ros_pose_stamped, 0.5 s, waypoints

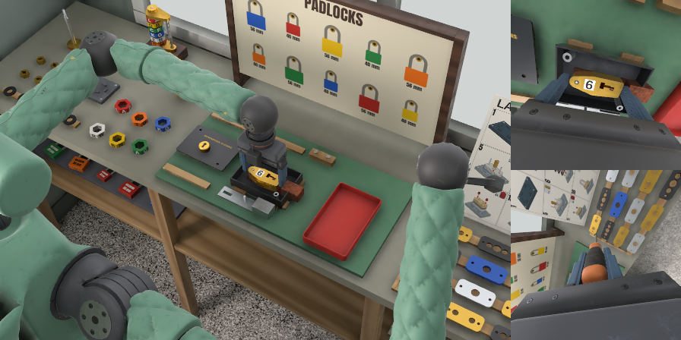R 570 -697 281, 44 0 -90, -75 -55 -36, 29. L 604 -238 50, 0 0 -100, 0 -100 0, 95. Camera -283 -877 1361, 52 39 -76, 54 -84 -6
right_pose: {position: {x: 0.5704, y: -0.6975, z: 0.2808}, orientation: {x: -0.857, y: 0.464, z: -0.197, w: 0.105}}
right_gripper: {position: 0.0290}
left_pose: {position: {x: 0.6038, y: -0.2376, z: 0.0504}, orientation: {x: -1.000, y: -0.002, z: 0.000, w: 0.000}}
left_gripper: {position: 0.0953}

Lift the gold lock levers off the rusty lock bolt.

right_pose: {position: {x: 0.5706, y: -0.6975, z: 0.2809}, orientation: {x: -0.857, y: 0.464, z: -0.198, w: 0.105}}
right_gripper: {position: 0.0009}
left_pose: {position: {x: 0.6040, y: -0.2378, z: 0.0319}, orientation: {x: -1.000, y: -0.002, z: 0.000, w: 0.001}}
